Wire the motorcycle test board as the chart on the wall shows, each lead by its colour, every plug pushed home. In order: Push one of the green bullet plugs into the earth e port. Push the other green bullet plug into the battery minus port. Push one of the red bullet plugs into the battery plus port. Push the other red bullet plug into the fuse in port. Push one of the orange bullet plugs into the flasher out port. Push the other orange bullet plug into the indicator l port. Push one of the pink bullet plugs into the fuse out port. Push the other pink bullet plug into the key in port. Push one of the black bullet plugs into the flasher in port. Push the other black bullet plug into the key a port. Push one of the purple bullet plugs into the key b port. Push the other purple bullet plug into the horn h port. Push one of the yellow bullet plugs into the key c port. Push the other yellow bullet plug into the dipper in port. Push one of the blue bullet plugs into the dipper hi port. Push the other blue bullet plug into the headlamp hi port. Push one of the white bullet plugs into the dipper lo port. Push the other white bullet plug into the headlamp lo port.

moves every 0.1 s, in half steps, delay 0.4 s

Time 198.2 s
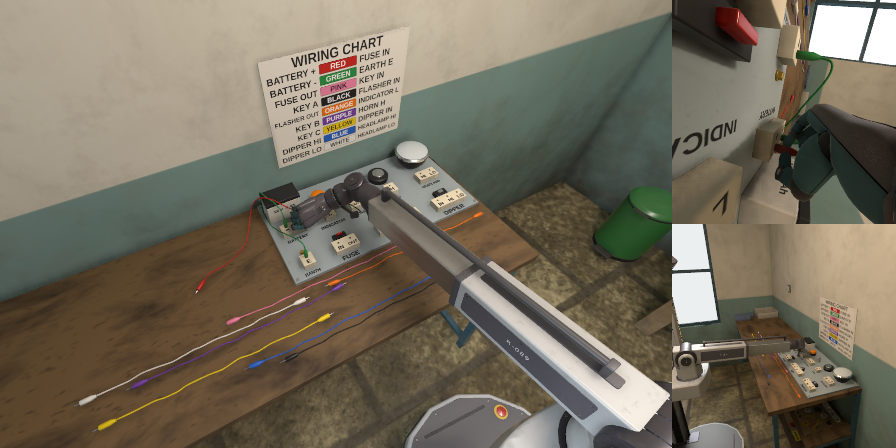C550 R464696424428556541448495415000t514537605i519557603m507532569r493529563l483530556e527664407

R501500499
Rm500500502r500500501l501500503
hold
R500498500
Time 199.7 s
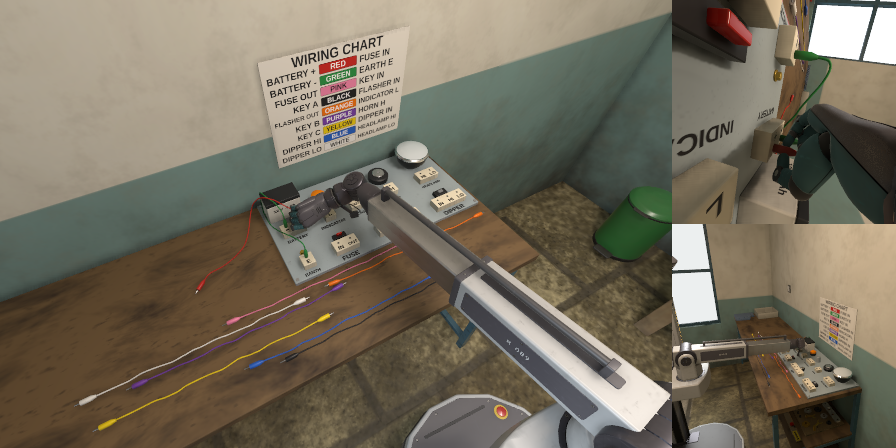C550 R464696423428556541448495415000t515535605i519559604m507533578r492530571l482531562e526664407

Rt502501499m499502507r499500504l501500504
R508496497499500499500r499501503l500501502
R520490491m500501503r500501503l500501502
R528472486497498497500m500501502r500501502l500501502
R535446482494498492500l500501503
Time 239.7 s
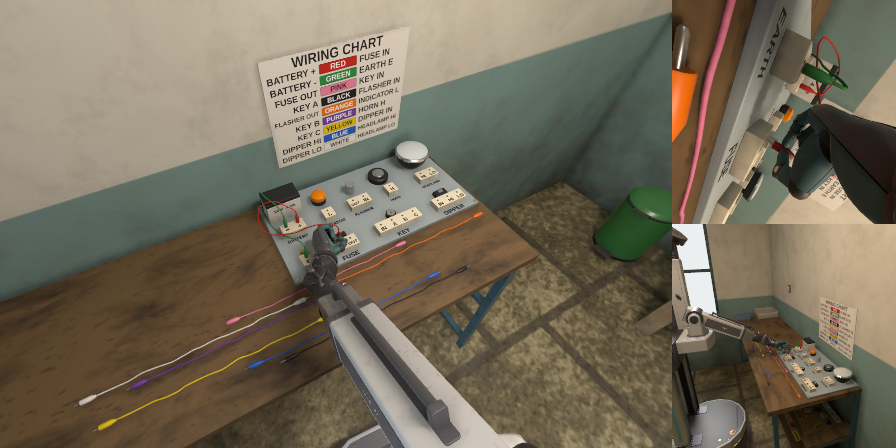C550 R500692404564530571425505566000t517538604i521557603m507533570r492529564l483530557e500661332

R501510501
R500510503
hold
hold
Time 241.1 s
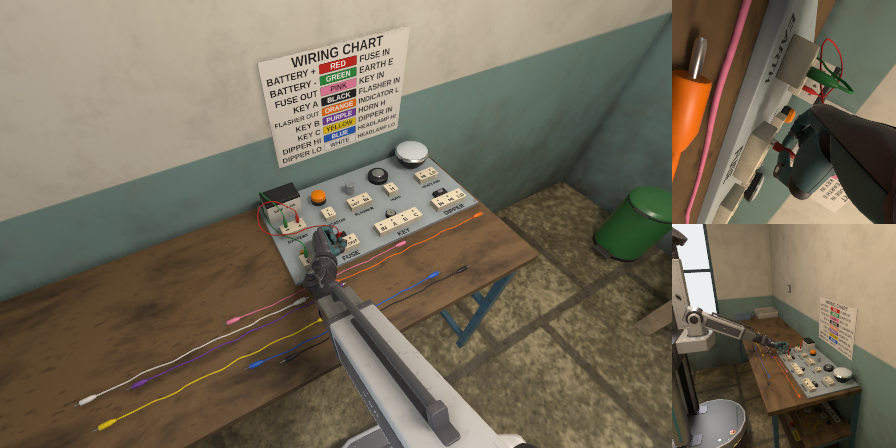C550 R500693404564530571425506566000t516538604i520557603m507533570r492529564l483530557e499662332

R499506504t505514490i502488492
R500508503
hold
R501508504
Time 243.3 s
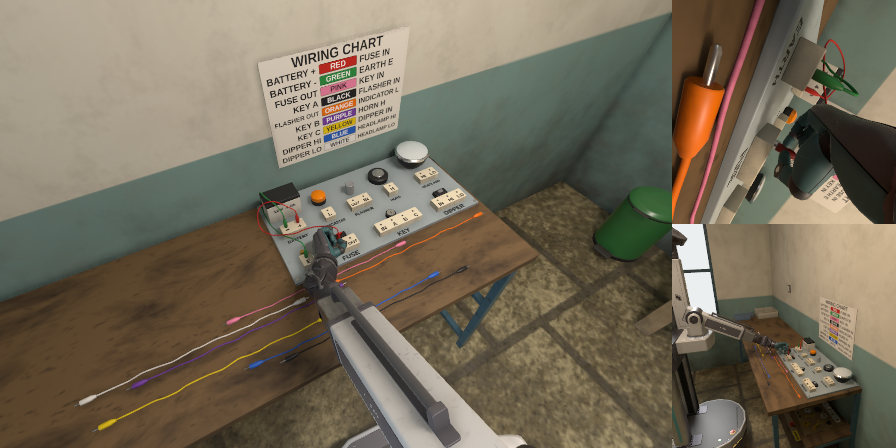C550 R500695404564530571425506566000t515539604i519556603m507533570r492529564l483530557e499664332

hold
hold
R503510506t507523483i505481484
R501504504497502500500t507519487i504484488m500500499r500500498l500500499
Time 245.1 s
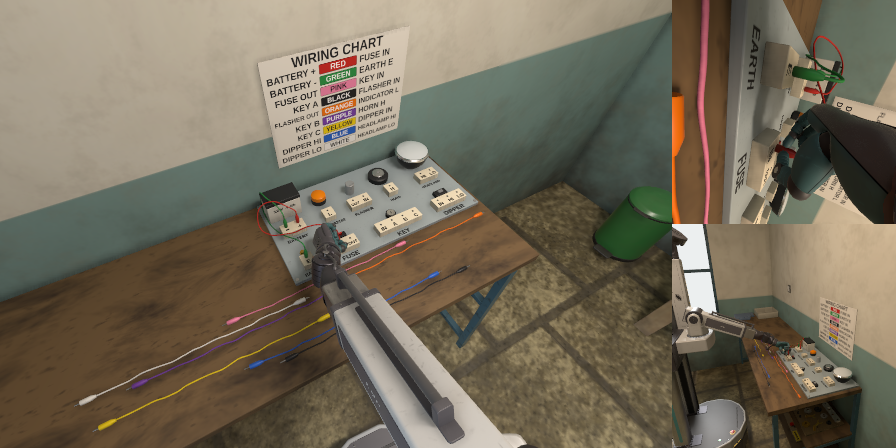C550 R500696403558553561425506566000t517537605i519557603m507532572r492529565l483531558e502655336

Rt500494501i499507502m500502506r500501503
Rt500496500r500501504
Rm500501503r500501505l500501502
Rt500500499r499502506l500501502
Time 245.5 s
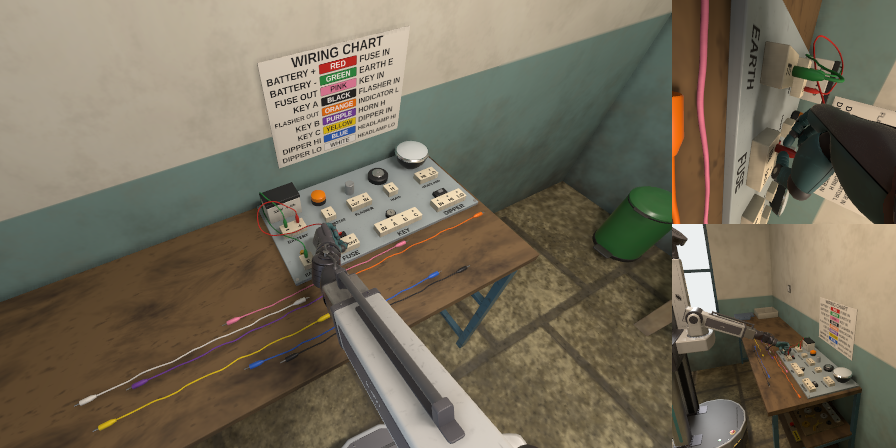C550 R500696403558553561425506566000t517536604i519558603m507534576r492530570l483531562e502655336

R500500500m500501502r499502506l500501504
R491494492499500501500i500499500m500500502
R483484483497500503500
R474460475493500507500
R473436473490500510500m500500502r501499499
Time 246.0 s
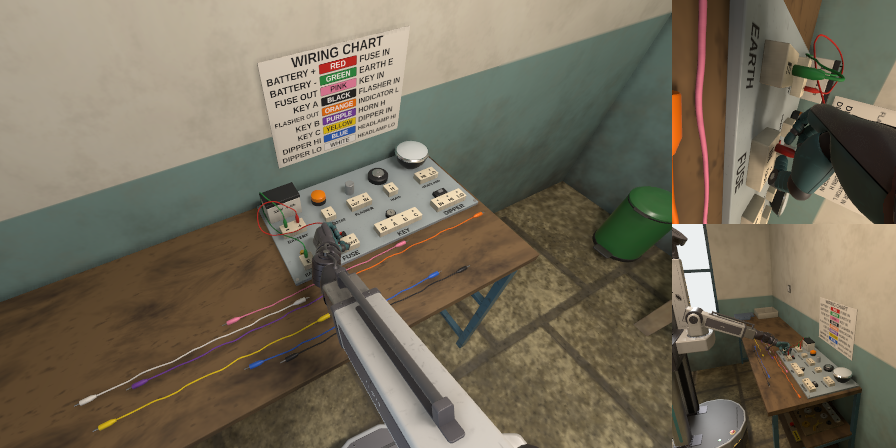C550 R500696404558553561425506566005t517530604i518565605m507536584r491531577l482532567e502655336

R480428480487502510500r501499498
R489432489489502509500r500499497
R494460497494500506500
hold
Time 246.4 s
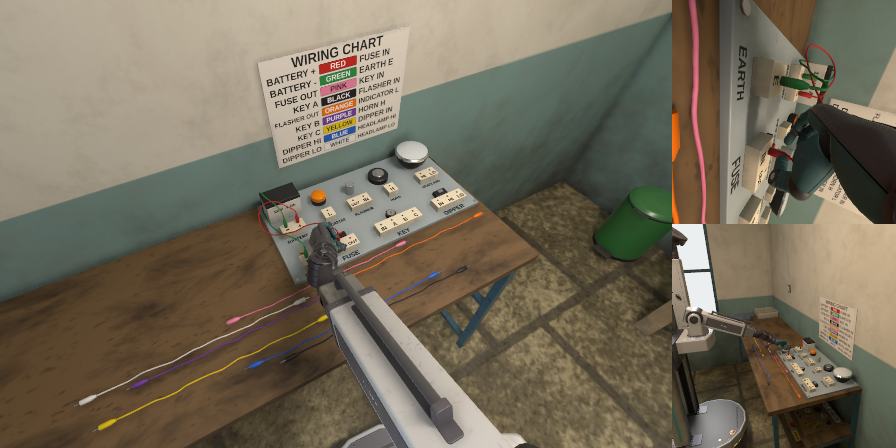C550 R497692400557556560425506566004t517531604i518564605m507536585r491533581l482533570e500650333

hold
hold
R503488503493500504500
R506472503489502509500
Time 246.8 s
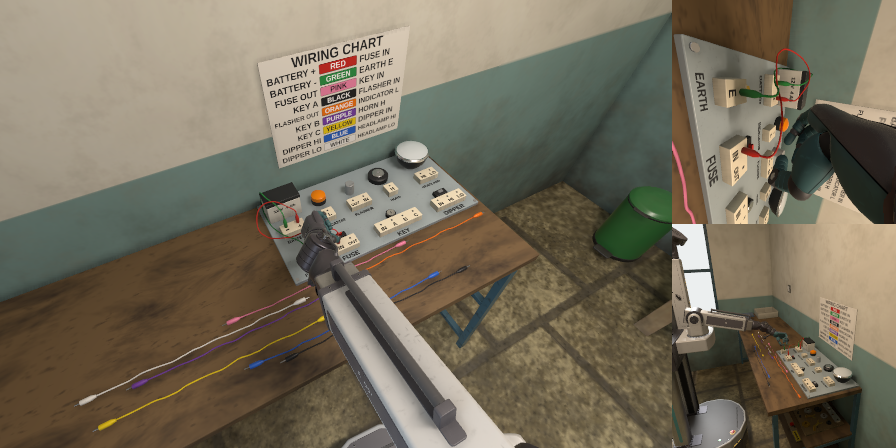C550 R493679396554564555425506566004t517531604i518564605m507536587r491532579l482533570e500637331

R520458508483502514500
R534450514479502518500
R542448517479502518500
R545454517483502517500
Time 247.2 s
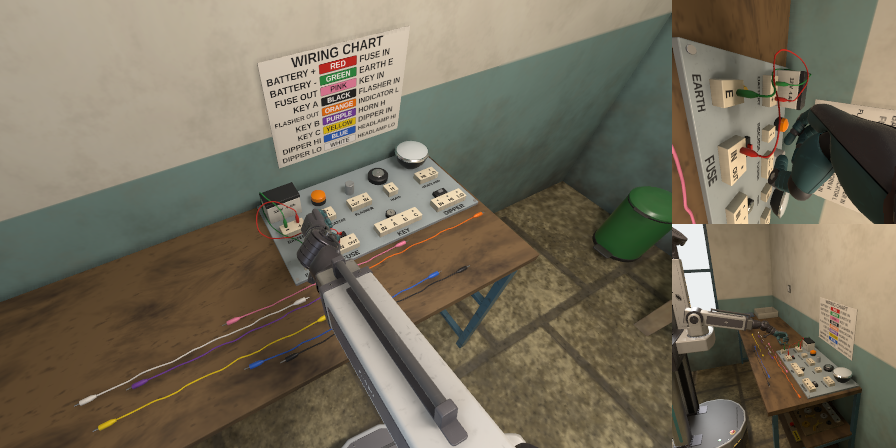C550 R493679397553565554425506566004t517531604i518564605m507536587r491532579l482533570e500635332

R530474513490500510500
hold
R500500503
hold
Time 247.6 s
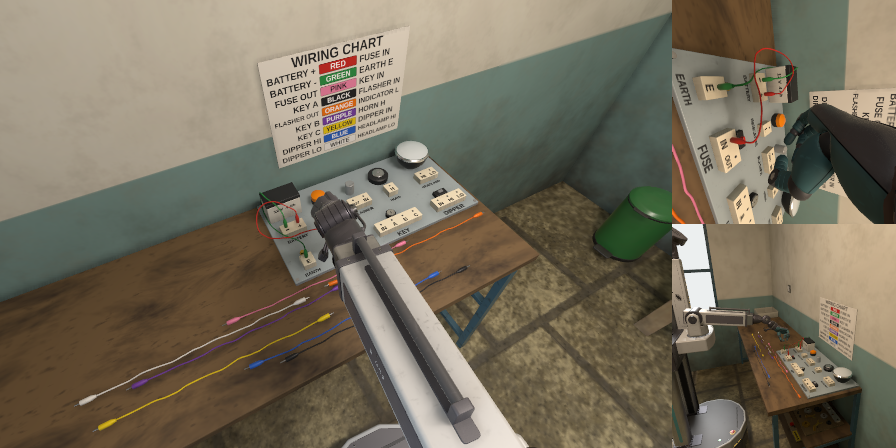C550 R500668398544579542425506566004t517531604i518564605m507536587r491532579l482533570e508623338

hold
B500497500
B501491500
B501484500
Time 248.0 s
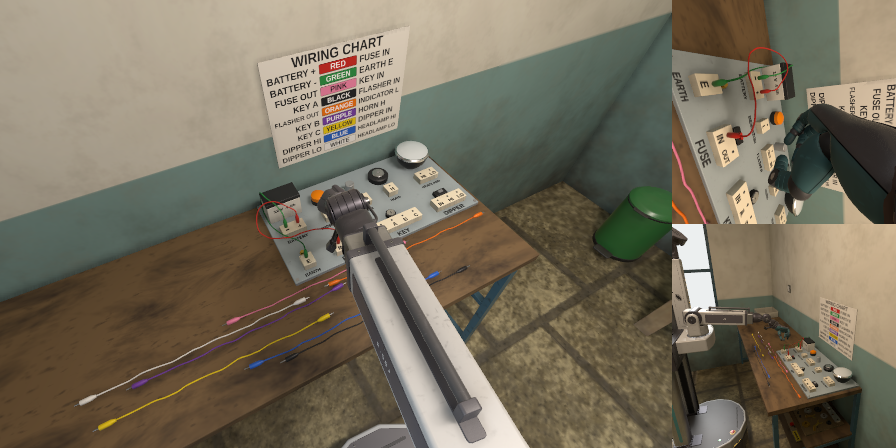C550 R503666399541582540425506566004t517531604i518564605m507536587r491532579l482533570e513619340

B502477500
B502470500
B503464500
B503458500
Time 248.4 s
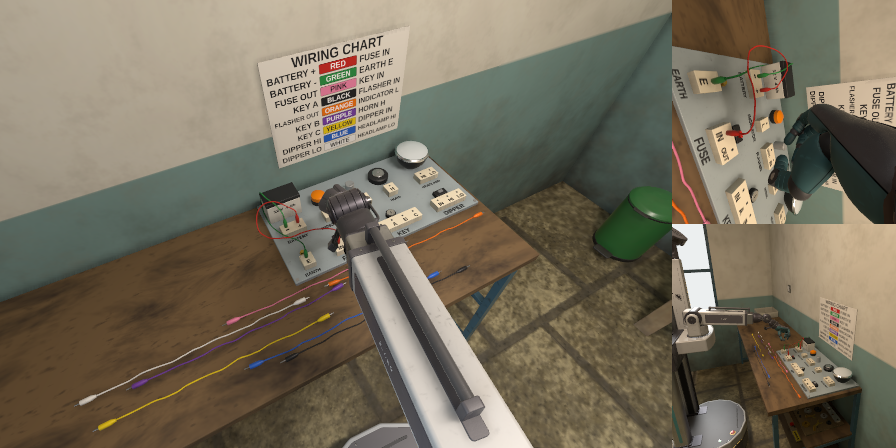C550 R504665400541582540425506566004t517531604i518564605m507536587r491532579l482533570e514619341

B503453500
B504448500
B505444500
B505439500
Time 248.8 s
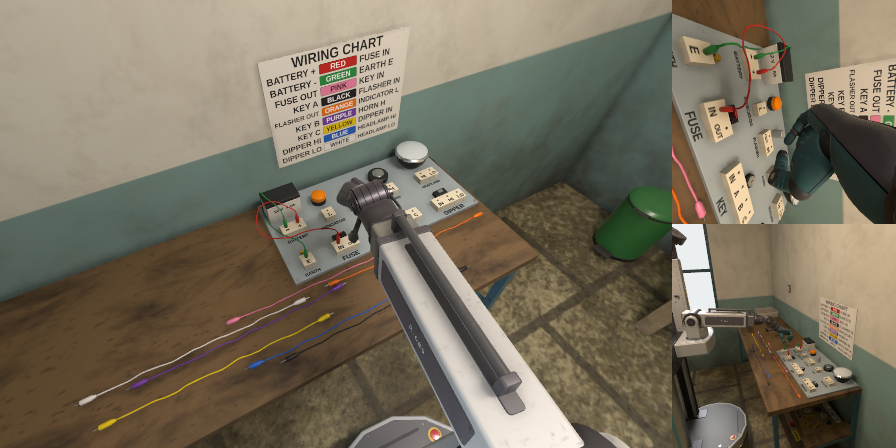C550 R515666406541582540425506566004t517531604i518564605m507536587r491532579l482533570e525619347

B504435500
B505432500
B505431500
B506428500
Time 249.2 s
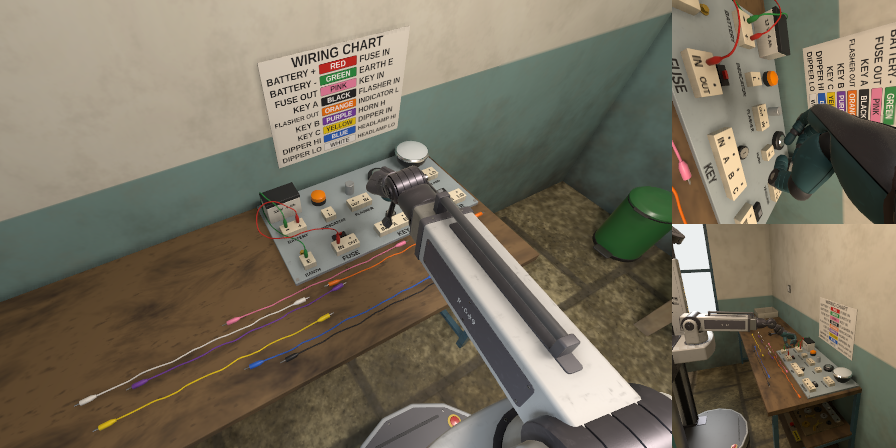C550 R537666418541582540425506566004t517531604i518564605m507536587r491532579l482533570e544619357

B505428500
B506426500
B506426500
B505427500
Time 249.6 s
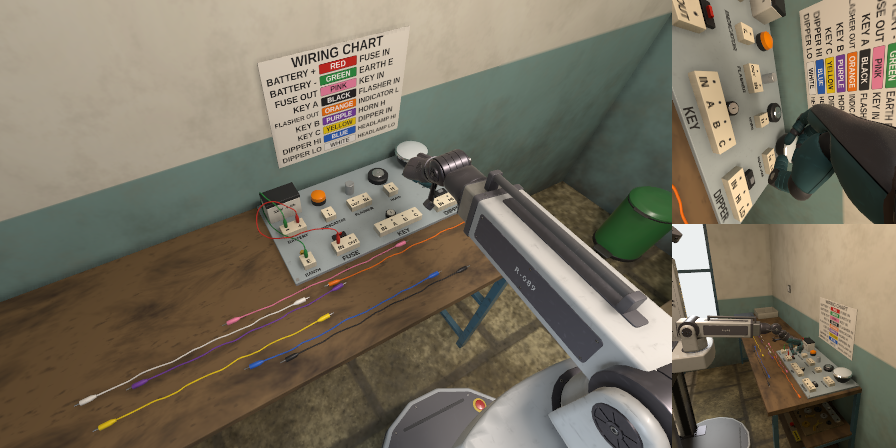C550 R563666432541582540425506566004t517531604i518564605m507536587r491532579l482533570e570619371

B505429500
B505431500
B505434500
B505437500
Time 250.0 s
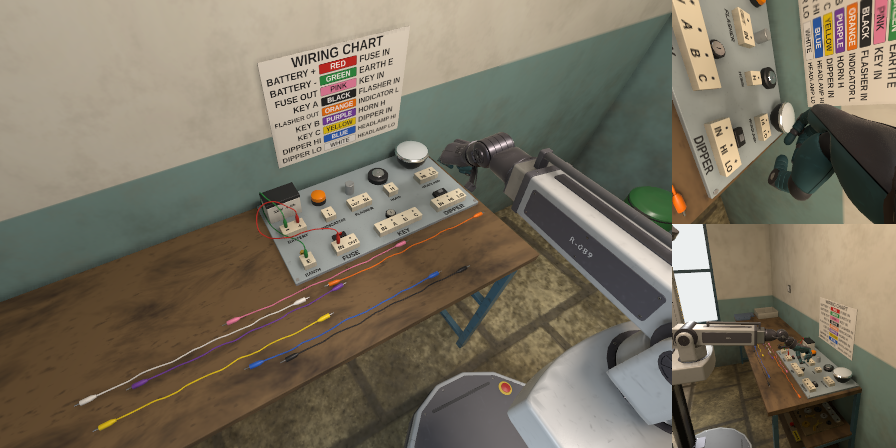C550 R591666447541582540425506566004t517531604i518564605m507536587r491532579l482533570e598619386

B505441500
B504445500
B503450500
B503455500
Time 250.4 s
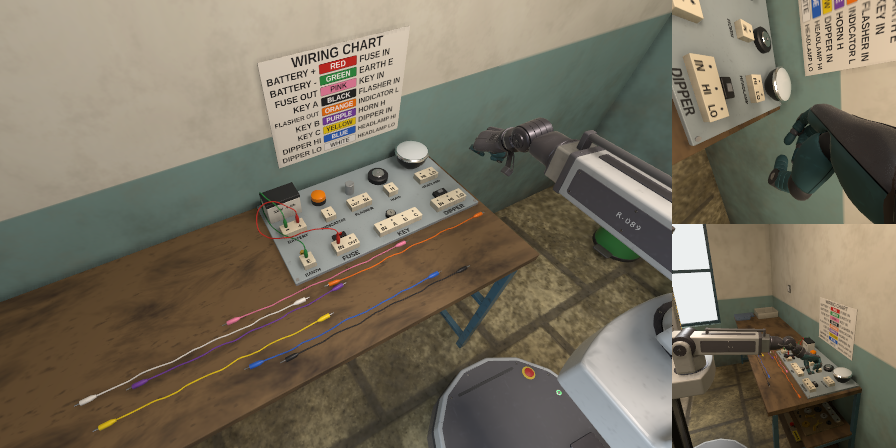C550 R617666460541582540425506566004t517531604i518564605m507536587r491532579l482533570e624619400

B503461500
B503467500
B502474500
B501480500
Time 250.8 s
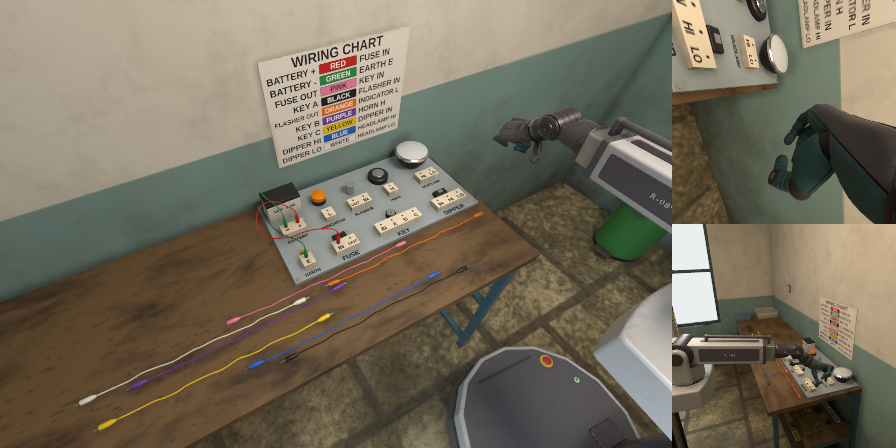C550 R638666471541582540425506566004t517531604i518564605m507536587r491532579l482533570e645619411

B501487500
B501493500
hold
hold
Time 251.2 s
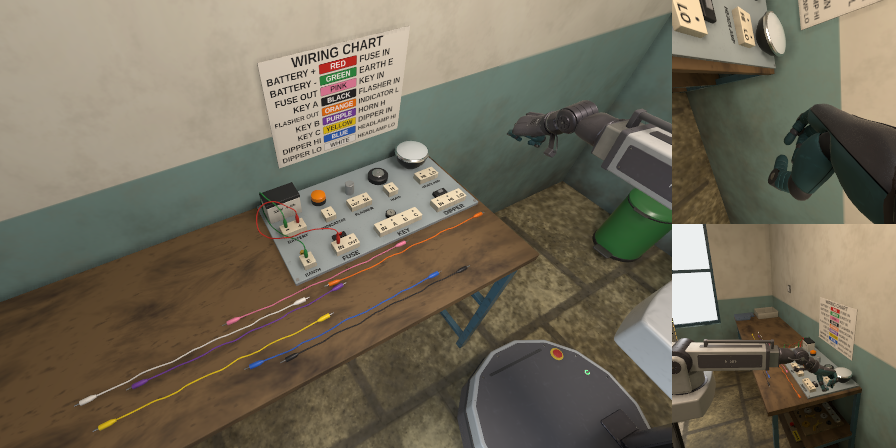C550 R649666477541582540425506566004t517531604i518564605m507536587r491532579l482533570e658619418

hold
hold
R497500497497484500500
R491500492496468501500
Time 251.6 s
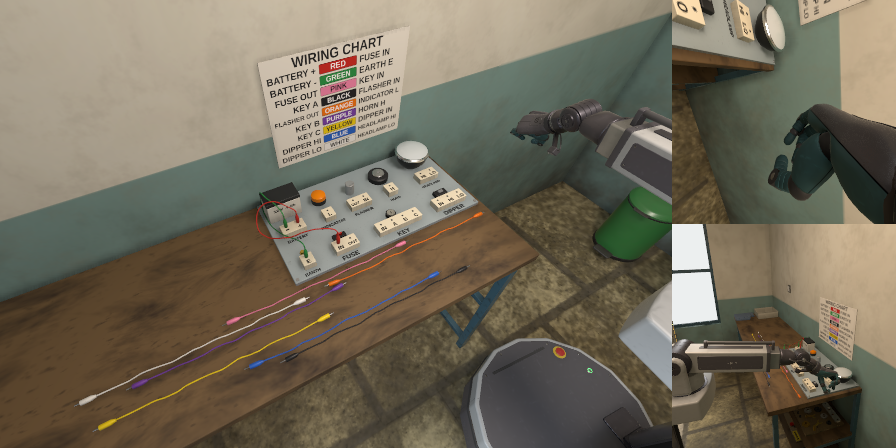C550 R652666479541582540425506566004t517531604i518564605m507536587r491532579l482533570e662619420

R487500487493456501500
R486502486490448501500
R484502484490444501500
R483500483490442501500
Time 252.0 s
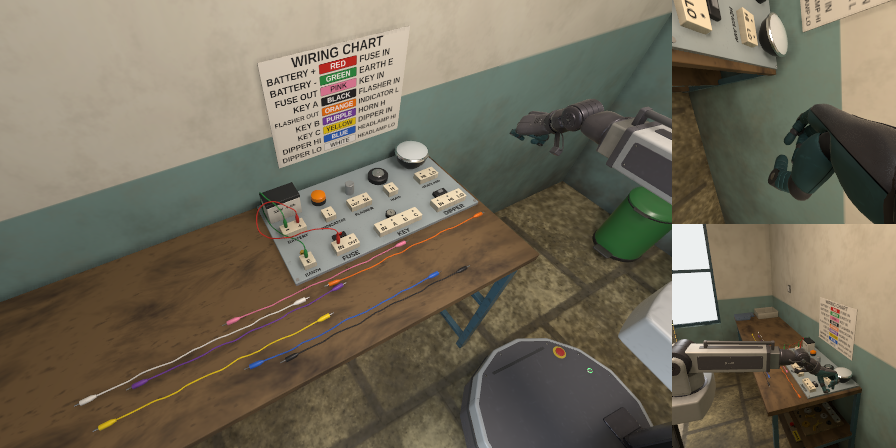C550 R651666478538582542420506559004t517531604i518564605m507536587r491532579l482533570e662619420

R482500484492442500500
R483500486490442499500
R484500484490442496500
R483500483490444496500
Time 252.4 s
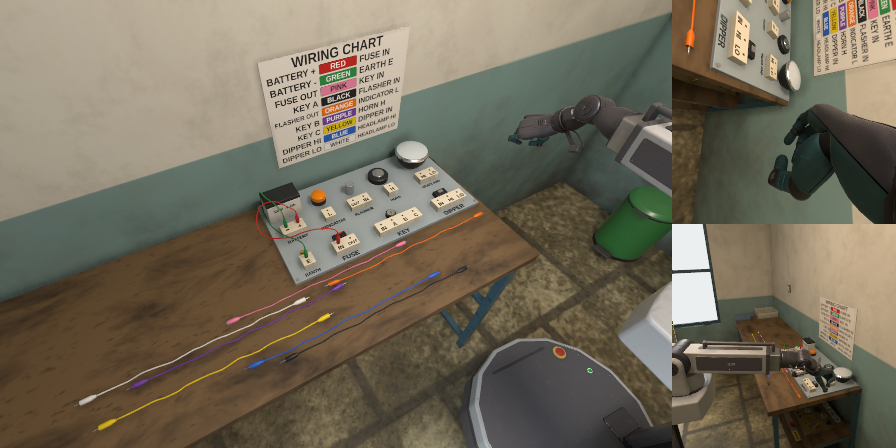C550 R647666475520585549404509525004t517531604i518564605m507536587r491532579l482533570e669618422

R482502482490444496500
R483502483492442494500
R483502483492442494500
R482502482491444492500
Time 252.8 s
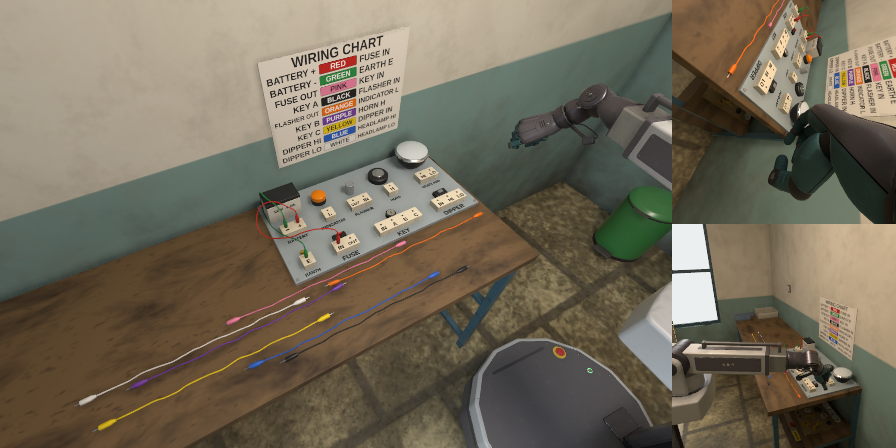C550 R642666471501588548402511482004t517531604i518564605m507536587r491532579l482533570e673616430

R477504477491446489500
R474506475490446487500
R470510470490448482500
R466512466490450479500
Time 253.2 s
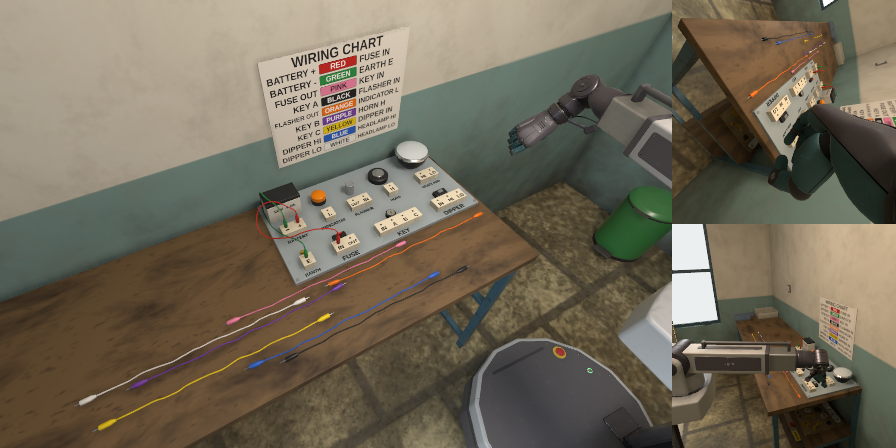C550 R638666466486590541419513443004t517531604i518564605m507536587r491532579l482533570e671615439

R463514460493450476500
R463516458494452475500
R462520456496454473500
R460526458499454473500
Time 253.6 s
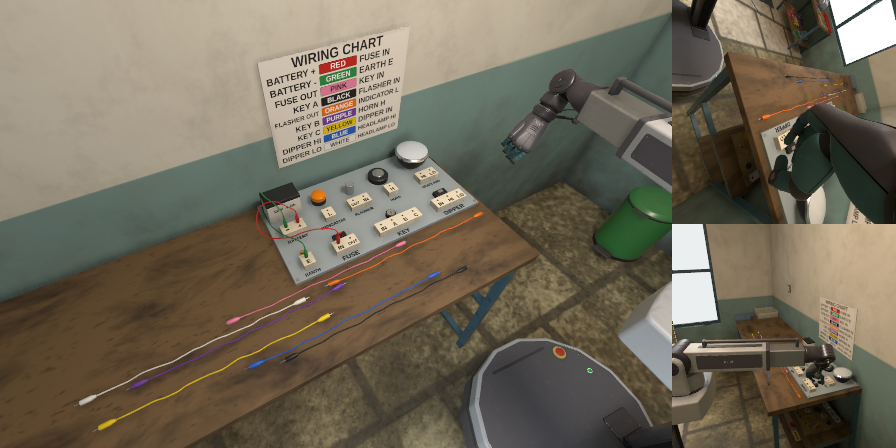C550 R632668460483594529448516416004t517531604i518564605m507536587r491532579l482533570e661615446

R456538453503456472500
R456548451504458470500
R455556446508460469500
R455564446510462470500
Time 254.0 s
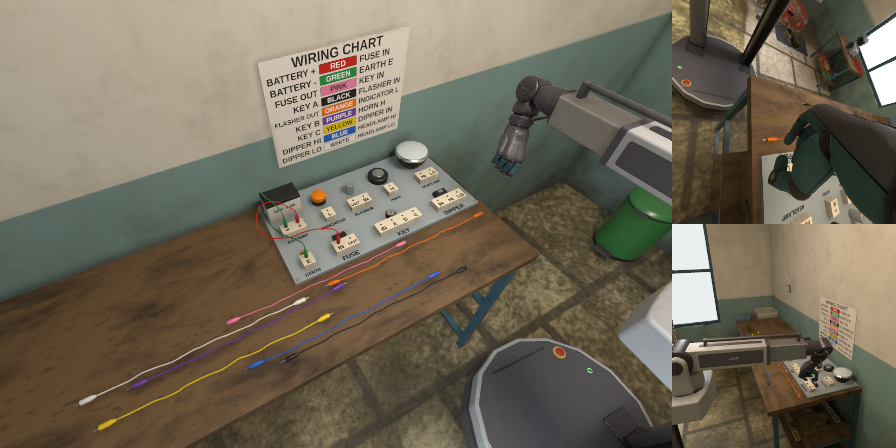C550 R624672450492597521484520403004t517531604i518564605m507536587r491532579l482533570e642616445

R455576449511464472500
R457582452513468476500
R469572463511476483500
R482558476508486489500
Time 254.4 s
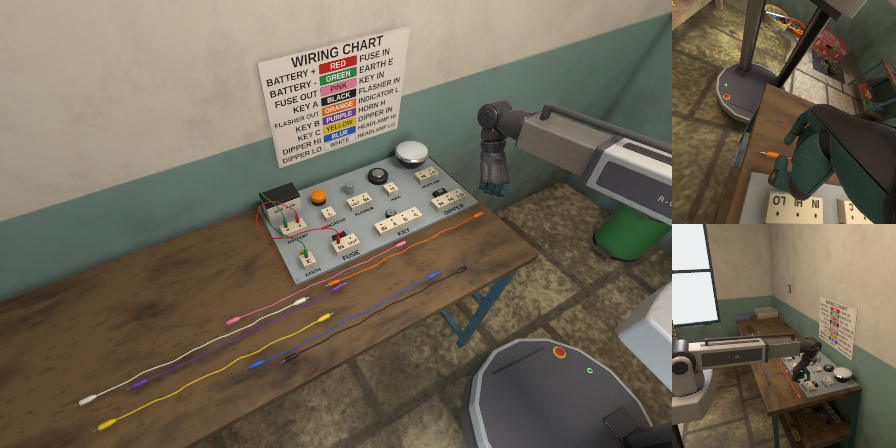C550 R615683439507596526520524405004t517531604i518564605m507536587r491532579l482533570e619624434

R491536489503492494500
R496518496
R499506499500500500500
hold
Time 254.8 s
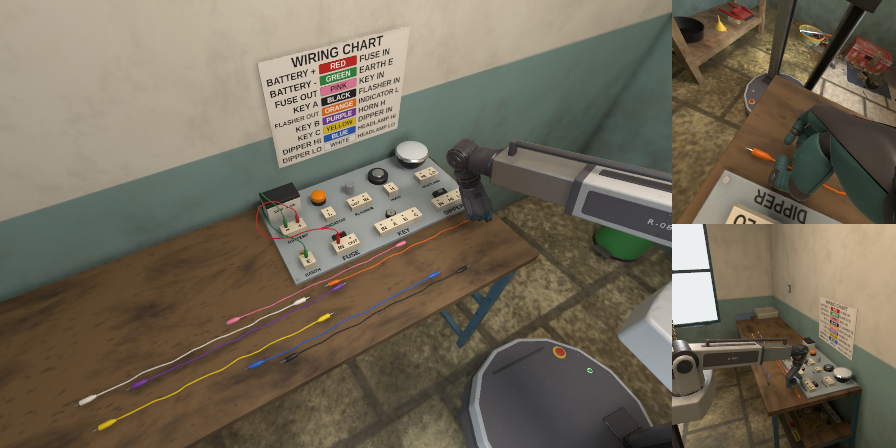C550 R607699430516592536543526414004t517531604i518564605m507536587r491532579l482533570e602640419

hold
hold
hold
hold
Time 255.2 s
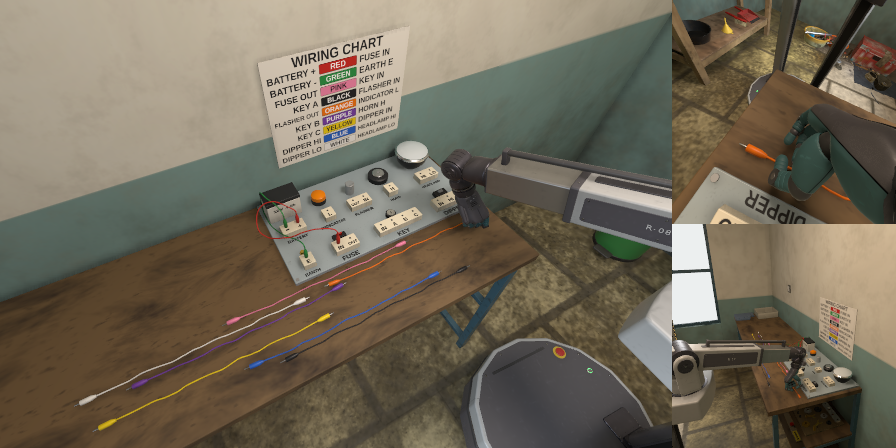C550 R606703429517591538546526415004t517531604i518564605m507536587r491532579l482533570e599645416

R503498503
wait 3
R517510520493498496500
R533520535484496493500
R534530534484498493500
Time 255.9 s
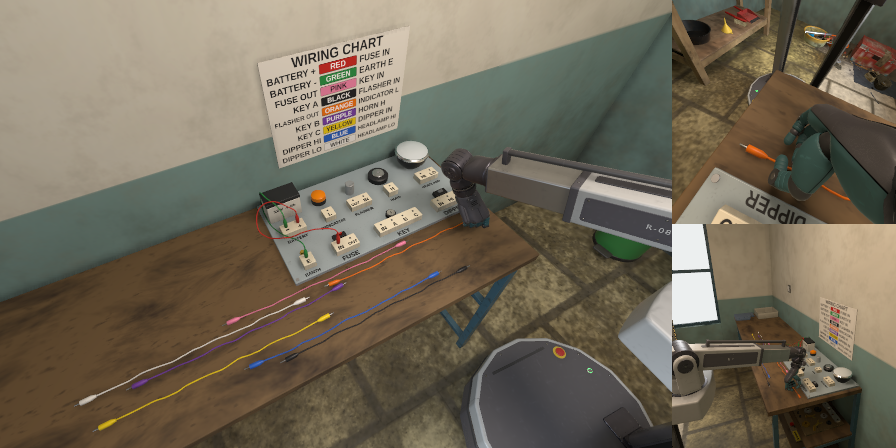C550 R606702429517591538546527415004t517531604i518564605m507536587r491532579l482533570e599644416

R524536524489500494500
R513532513
R506522506
R501516504t500500501i500499501
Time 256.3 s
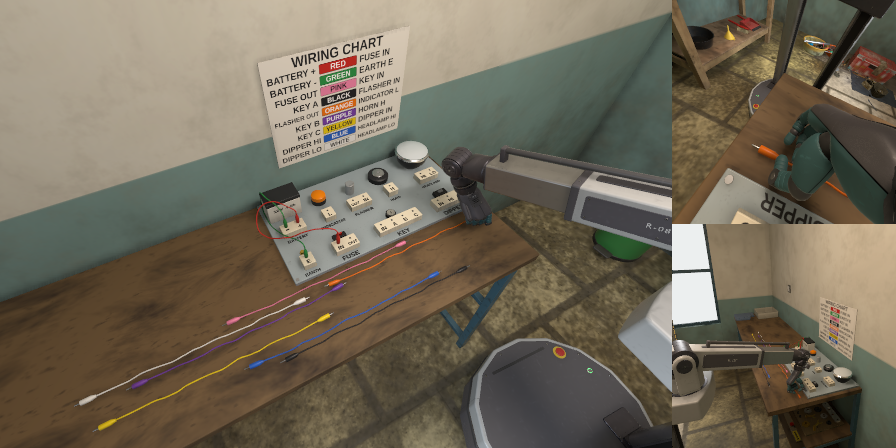C550 R610705433519593532548519414004t517531604i518564605m507536587r491532579l482533570e600647421

Rt500504501i500497502
Ri500498502
Rt500504500i500498502
R500510503t501500500i499501502
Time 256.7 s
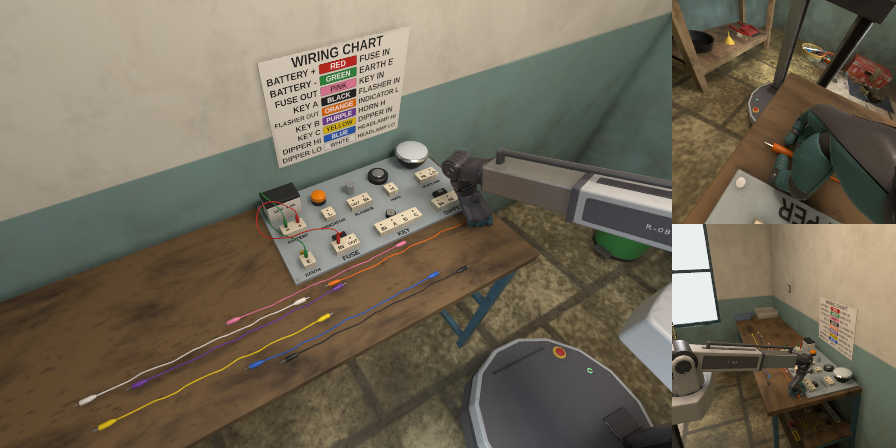C550 R613710435521594528548515414002t517531603i519561602m507536587r491532579l482533570e601653426

Rt500502499i500499501m500499497r501499496l501499499
Rt500504499i500498500m500498496l501499496
Rm500498496r500499496l502499496
Rt500504499i500497500m500498496r500499496l502499496
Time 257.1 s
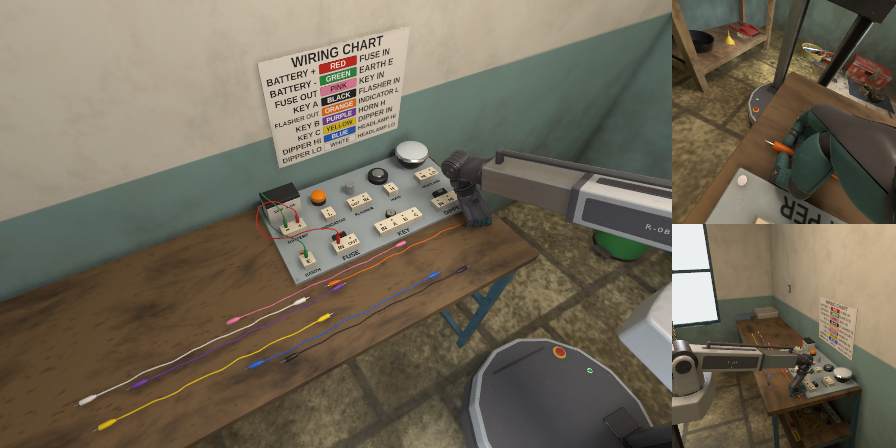C550 R613710435521594528548515414000t517534603i519557602m507536587r491532579l482533570e601653426

Rm500498496r500499496l501499496
Rm500498496r500499496l501499496
R501508501i501496500m500499496r500499496l501499496
R501500501t500506497i501493497m500499496r500499496
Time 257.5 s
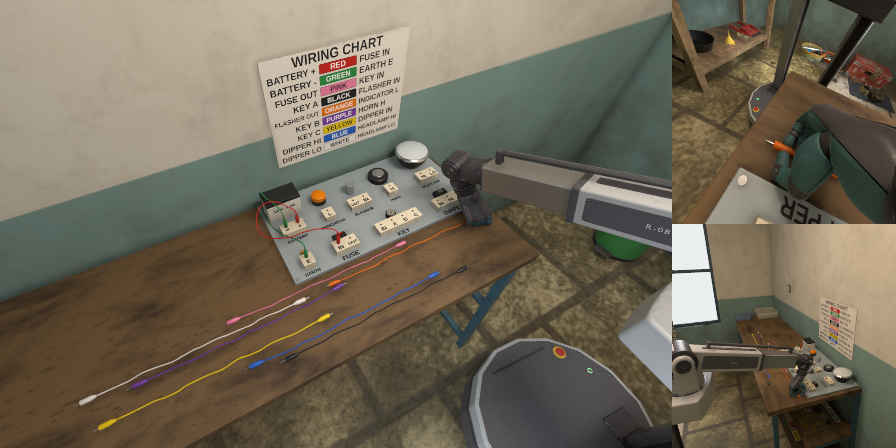C550 R613710435521594528548515414000t518536603i519557601m507534583r492531575l483531566e601653426

R501490501t500507496i501492496m500499496r500499496l500500498
R503474500t500508495i502491495m500499496r500499496l500501498
R507458499500502503500t500506497i502492497m500499496r500499496
R517436494503508508500t500503498i501495498m500500497r500500496l500501498
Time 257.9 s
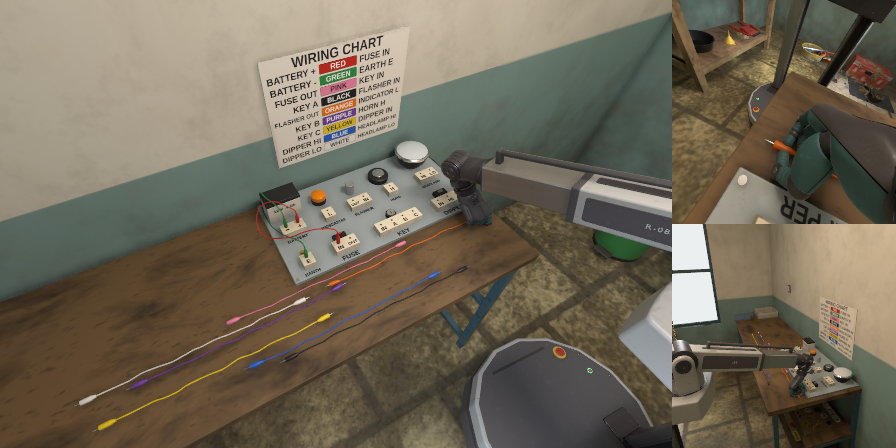C550 R613710435521594528548515414000t518537603i520557602m507532578r492529571l484530561e601653426

R528416491504514513500m500501498r500500496
R535396487503520517500m500501498
R537388486504522518500t500505497i500495498m500501498r500500497
R521388479506528523500t501506496i501494497
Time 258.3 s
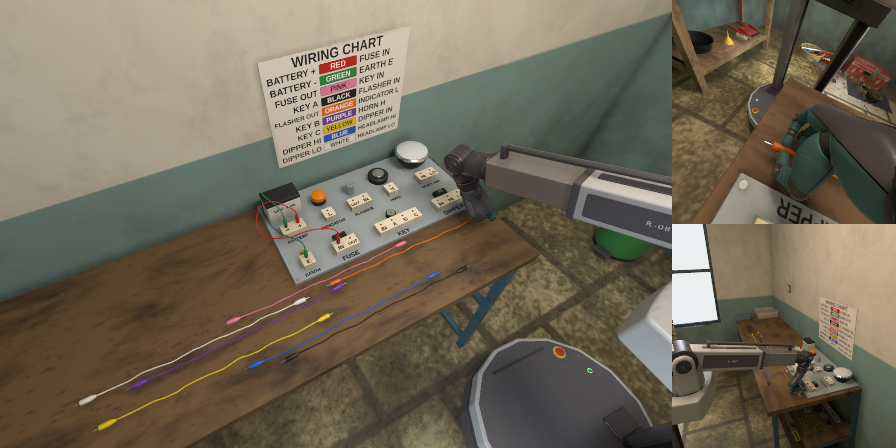C550 R614704435520594528547516413000t518537604i521556602m507531573r492528567l484531558e602648426

R496400473504534527500t501507495i501493496r500501498
R456428470503538528500t501508495i501492495m500500499
R422454468503540528500t501509494
R401474466504540530500i502491494
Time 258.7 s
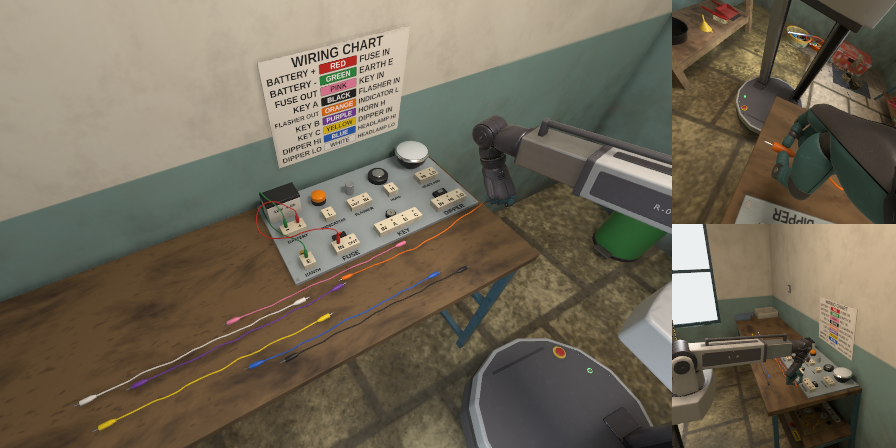C550 R620681431512595529530525408000t517537605i520556603m507532571r492528565l483531557e615628423

R392484466504538530500
R385490468507538530500
R381492472509538531500
R380496482509538528500
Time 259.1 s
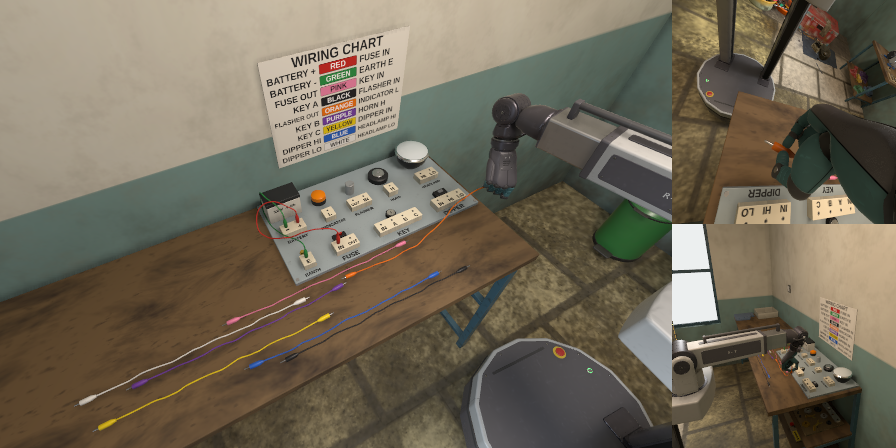C550 R608667424501595531498531405000t518537604i519556603m507532570r492529564l483531557e621612417

R376500492509536528500
R374504502507532527500
R376506509507530527500
R374508513509530525500
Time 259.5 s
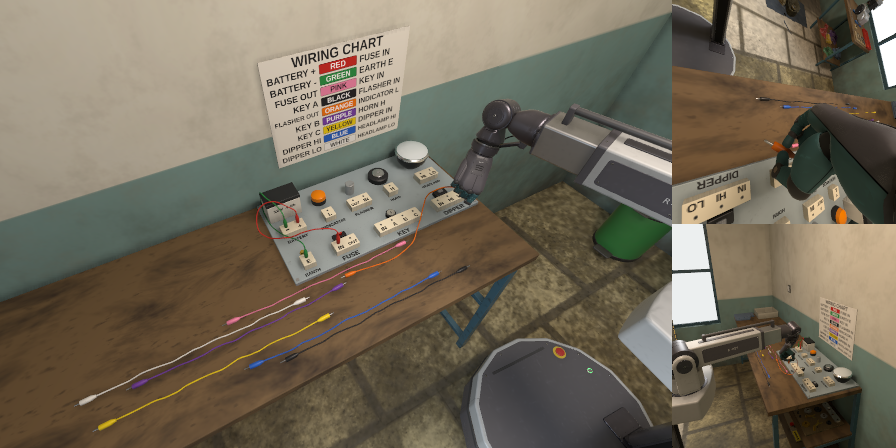C550 R584665418491592538466533412000t518537604i520556603m507532570r492529564l483531557e613609409

R374508513509530525500
R376508514510530524500
R376508517510528524500
R377506524510526524500
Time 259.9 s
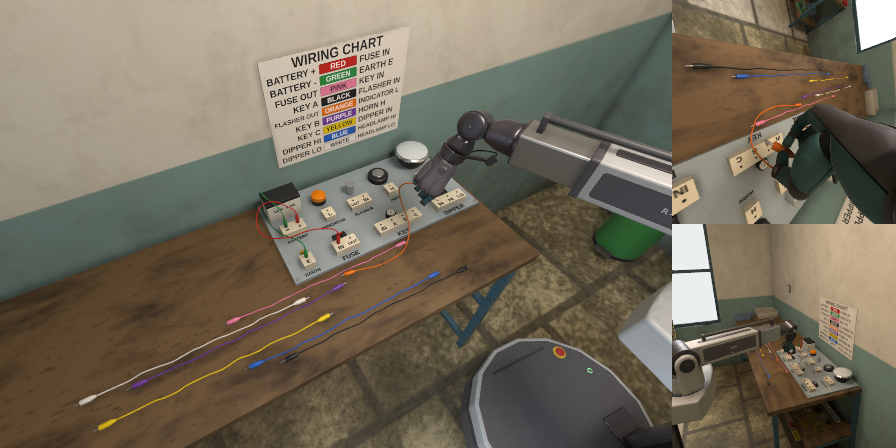C550 R560665419487588545443530423000t518537604i520556603m507532570r492529564l483531557e599611404

R380504533510526524500
R381502540510524524500
R380502544509522523500
R384512545509524523500
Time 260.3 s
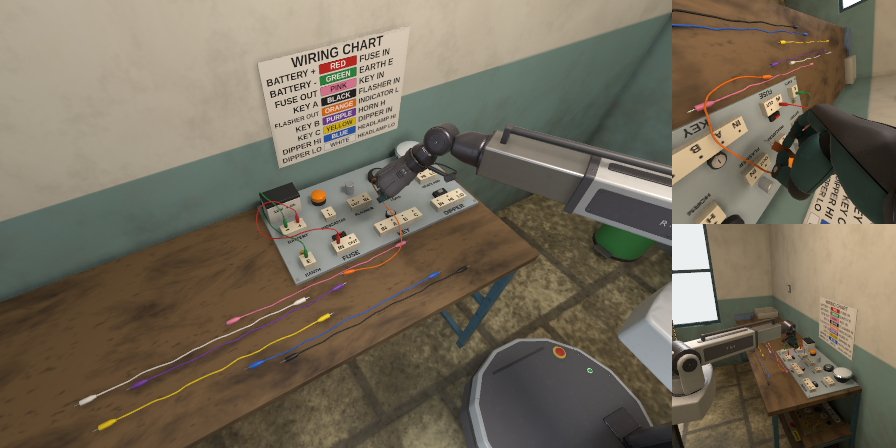C550 R530667423484582555422523442000t518537604i520556603m507532570r492529564l483531557e581616401

R390528545510524524500
R405554541511522523500
R427578534510520521500
R453582521507514516500
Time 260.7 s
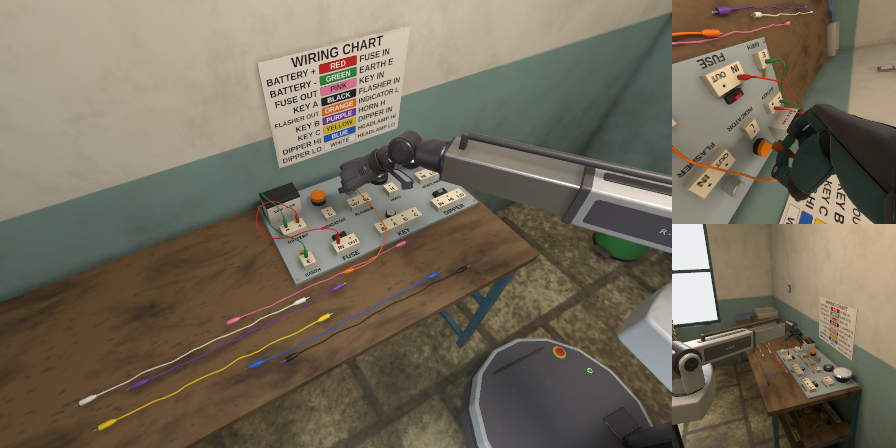C550 R505667432482576563410514459000t518537604i520556603m507532570r492529564l483531557e562621402

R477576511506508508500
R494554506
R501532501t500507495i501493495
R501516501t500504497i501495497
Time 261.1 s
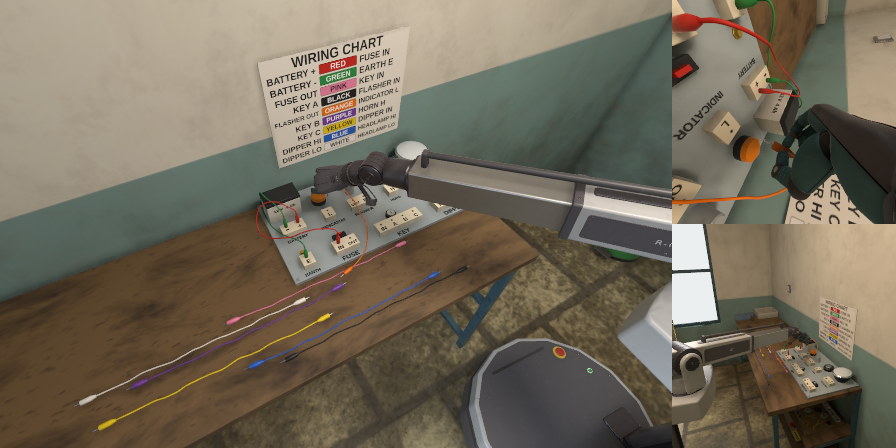C550 R487679441483569570403502474000t518537604i520556603m507532570r492529564l483531557e545635404

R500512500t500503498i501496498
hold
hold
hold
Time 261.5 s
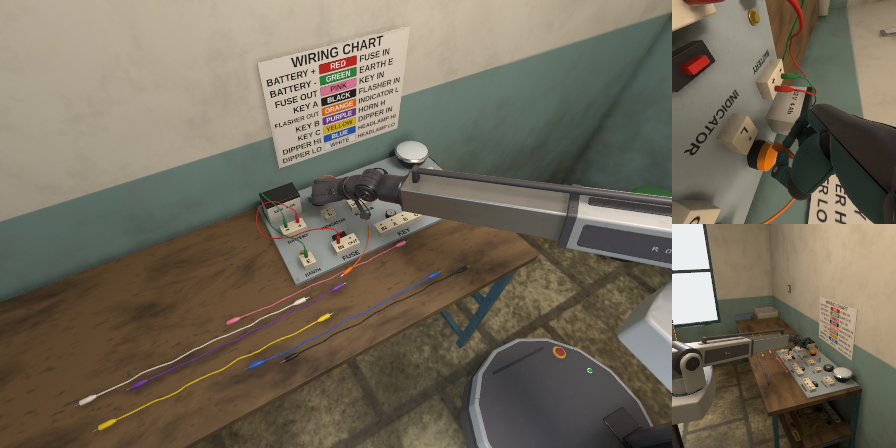C550 R486689442483567572403501477000t518537604i519556603m507532570r492529564l483531557e542647403

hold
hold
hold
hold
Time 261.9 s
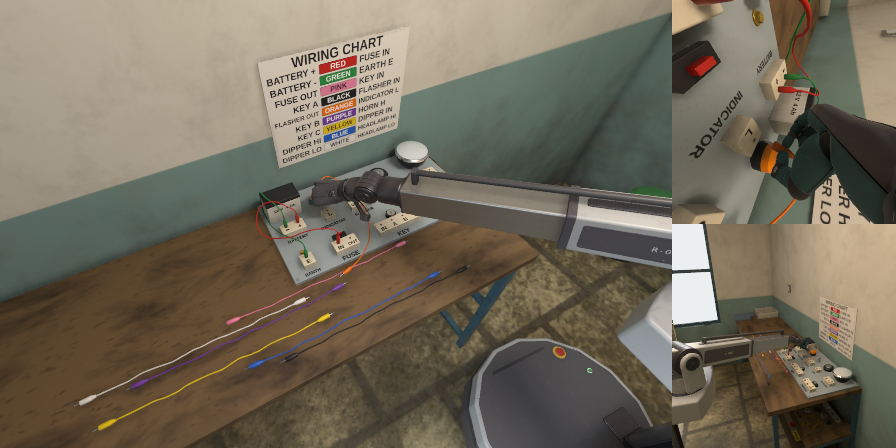C550 R486690441483567572403501477000t518537605i520556603m507532570r492529564l483531557e542649403

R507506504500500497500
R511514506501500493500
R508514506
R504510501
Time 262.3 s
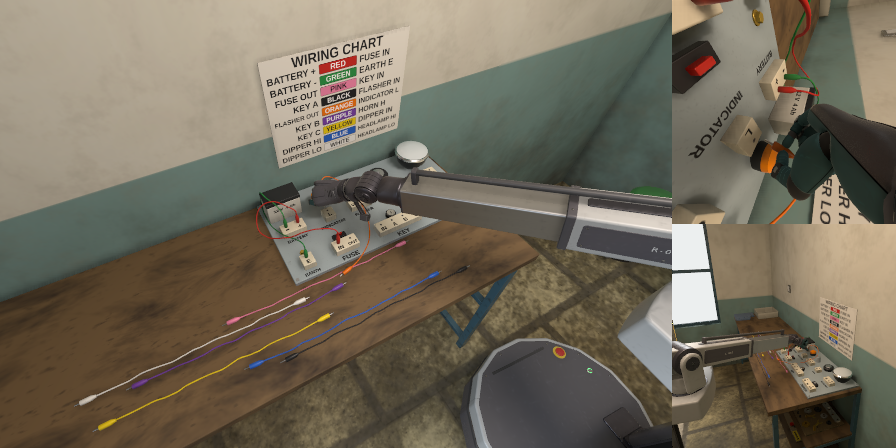C550 R486690441483567572403501477000t518537605i520556603m507532570r492529564l483531557e542649403

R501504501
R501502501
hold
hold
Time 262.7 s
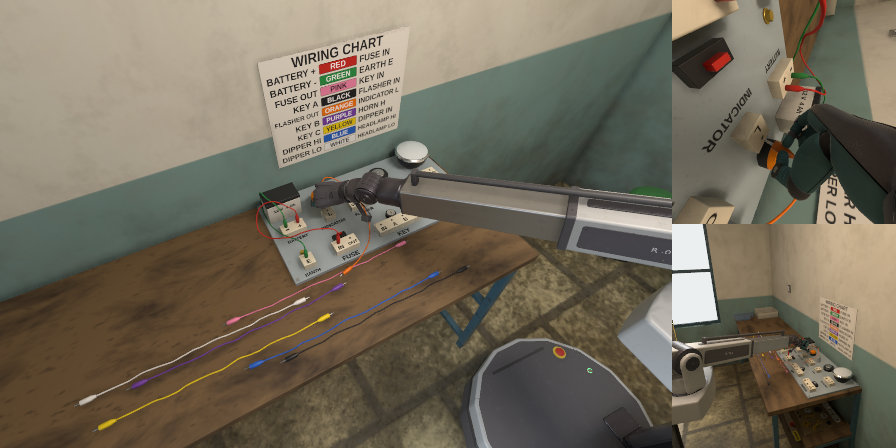C550 R487693442485567573403504477000t518537605i520556603m507532570r492529564l483531557e542650403

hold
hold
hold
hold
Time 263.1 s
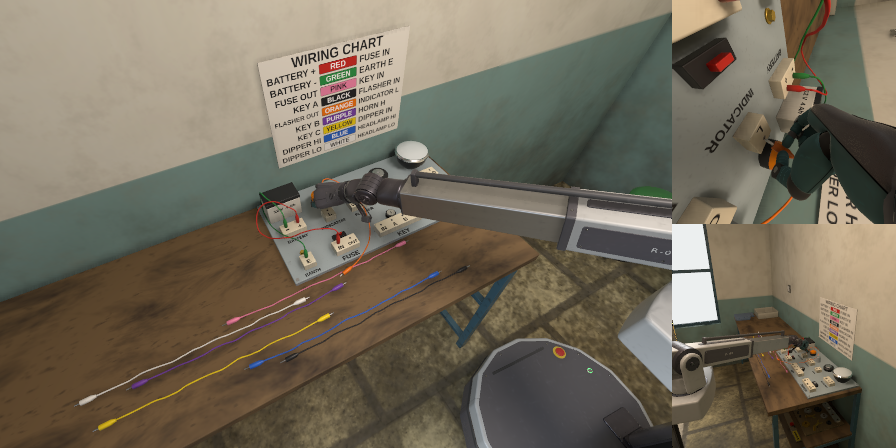C550 R487693442485567573403504477000t518537604i520556603m507532570r492529564l483531557e542650403

R503498500508500506500t500502498i500497498m500500501
R506496497516500513500t500501498m500500502r499500499l501500502
R507494493520500517500m500500503r499500500l501500503
R507494493518500516500t500500499m500501504r499500502l500500504
R503498494511498508500t500501499m500501504l500500504
R503502497t500501499m500501504r500501502l500500504
R503504500501500501500i500498499
